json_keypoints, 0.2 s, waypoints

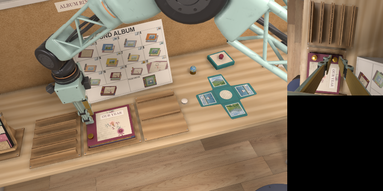R 835 -531 55, 0 -1 -100, -3 -100 1, 31. Base. Camera 634 46 778, -5 -65 -76, -98 19 -11
{"arm": {"points": [835.1, -530.5, 174.8, 836.1, -505.7, 54.6, 834.4, -557.0, 54.9]}, "base": [0.0, 0.0, 0.000]}

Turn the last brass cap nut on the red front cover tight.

{"arm": {"points": [834.3, -530.8, 175.2, 826.5, -507.2, 55.1, 842.9, -555.8, 55.4]}, "base": [0.1, 0.0, 0.000]}
